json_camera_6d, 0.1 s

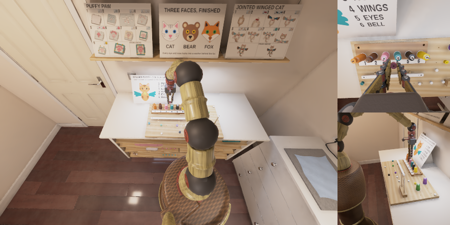R 13 -108 1055, 0 61 79, 100 1 -1, 18. Base. Camera 1812, 0 -60 -80
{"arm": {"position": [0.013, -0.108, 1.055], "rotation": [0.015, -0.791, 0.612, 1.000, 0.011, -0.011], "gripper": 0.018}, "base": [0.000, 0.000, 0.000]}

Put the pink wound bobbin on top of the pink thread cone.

{"arm": {"position": [-0.015, -0.114, 1.061], "rotation": [0.015, -0.793, 0.609, 1.000, 0.015, -0.004], "gripper": 0.000}, "base": [0.000, 0.000, 0.000]}
